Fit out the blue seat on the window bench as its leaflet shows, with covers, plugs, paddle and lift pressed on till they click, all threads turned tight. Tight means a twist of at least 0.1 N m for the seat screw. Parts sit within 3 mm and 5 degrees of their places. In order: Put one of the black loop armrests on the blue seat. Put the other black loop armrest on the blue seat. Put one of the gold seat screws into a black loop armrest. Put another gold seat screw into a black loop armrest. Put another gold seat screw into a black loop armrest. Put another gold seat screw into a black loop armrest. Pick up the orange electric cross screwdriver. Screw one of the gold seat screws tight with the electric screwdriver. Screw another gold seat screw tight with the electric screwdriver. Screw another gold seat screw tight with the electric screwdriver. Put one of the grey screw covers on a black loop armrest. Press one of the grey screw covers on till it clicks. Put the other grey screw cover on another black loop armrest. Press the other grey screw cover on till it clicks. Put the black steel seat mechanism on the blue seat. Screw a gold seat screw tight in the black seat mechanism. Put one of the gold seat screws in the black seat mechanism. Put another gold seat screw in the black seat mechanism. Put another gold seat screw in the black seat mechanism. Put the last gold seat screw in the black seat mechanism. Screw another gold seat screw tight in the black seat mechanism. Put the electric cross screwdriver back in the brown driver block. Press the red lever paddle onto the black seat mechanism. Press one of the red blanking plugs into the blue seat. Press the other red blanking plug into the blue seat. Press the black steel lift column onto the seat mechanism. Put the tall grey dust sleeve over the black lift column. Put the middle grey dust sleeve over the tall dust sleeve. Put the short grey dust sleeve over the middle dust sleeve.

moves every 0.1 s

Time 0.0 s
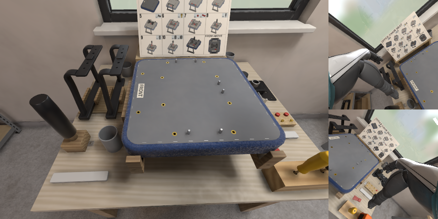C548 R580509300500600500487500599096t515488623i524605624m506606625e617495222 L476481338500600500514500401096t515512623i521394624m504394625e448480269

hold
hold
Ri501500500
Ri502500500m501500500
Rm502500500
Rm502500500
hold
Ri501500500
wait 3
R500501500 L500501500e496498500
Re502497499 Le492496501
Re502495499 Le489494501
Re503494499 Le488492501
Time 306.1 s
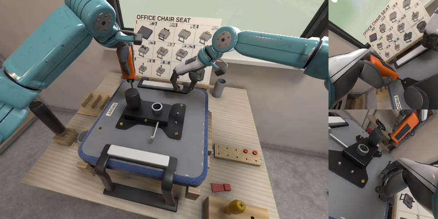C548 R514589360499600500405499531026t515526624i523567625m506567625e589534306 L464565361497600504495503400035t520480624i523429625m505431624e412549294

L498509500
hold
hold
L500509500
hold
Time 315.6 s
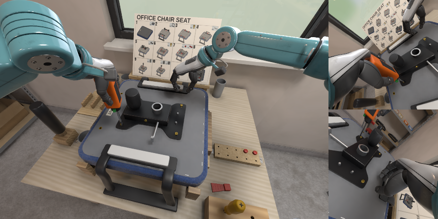C548 R514589360499600500405499531026t515526624i523567625m506567625e589535306 L457567328498600501495501400035t520480624i524429626m507431624e390545284

hold
hold
L499507501
hold
Lt503457483
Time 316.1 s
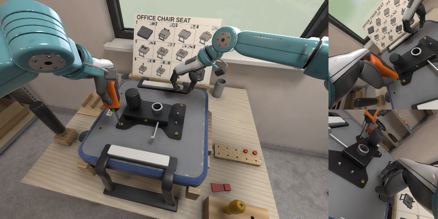C548 R514589360499600500405499531026t515526624i523567625m506567625e589535306 L456567328497600501495501400035t520480624i522429625m507431624e391545284

hold
hold
hold
hold
hold
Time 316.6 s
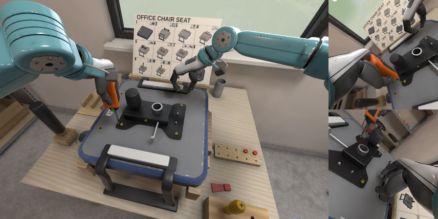C548 R514589360499600500405499531026t515526624i523567625m506567625e589535306 L456567328496600502495502400035t520480624i522429625m507431624e391545284

Lt504457483
hold
hold
L501508498
hold
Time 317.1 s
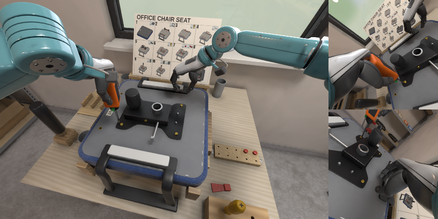C548 R514589360499600500405499531026t515526624i523567625m506567625e589535306 L456567328496600504495503400035t520480624i522429626m507431624e391545284

hold
hold
L500509498
hold
Lt505458483m498521491
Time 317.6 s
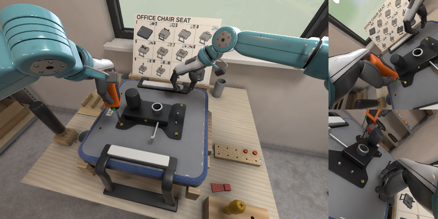C548 R514589360499600500405499531026t515526624i523567625m506567625e589535306 L456567329496600504495504400035t521479624i522428626m507430624e390545284

hold
L500508497
Lt502459483m501519492
hold
hold
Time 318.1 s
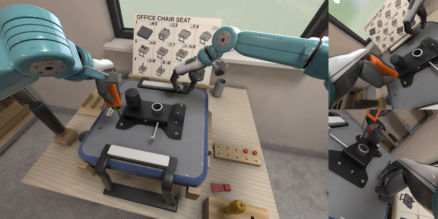C548 R514589360499600500405499531026t515526624i523567625m506567625e589535306 L457567328497600505495505400035t523479624i522428626m506431624e390545284

hold
hold
hold
hold
hold
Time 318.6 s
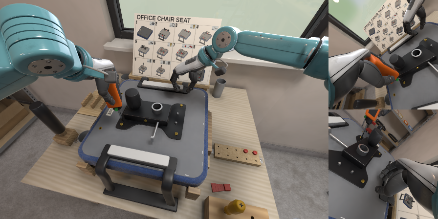C548 R514589360499600500405499531026t515526624i523567625m506567625e589535306 L457567328498600504495504400034t525479624i522428626m506431624e390545284

Lt499459483m499519492
hold
hold
L498508500
L498507501
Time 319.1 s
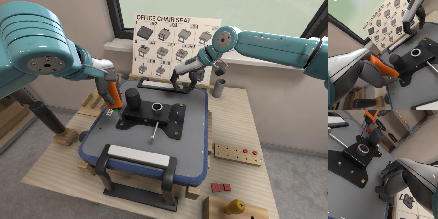C548 R514589360499600500405499531026t515526624i523567625m506567625e589535306 L457567328499600502495502400034t524479624i522428625m506432624e390545284

L498506501t498458483i499524492
L498504502
L499503502
L499502502
L499501502
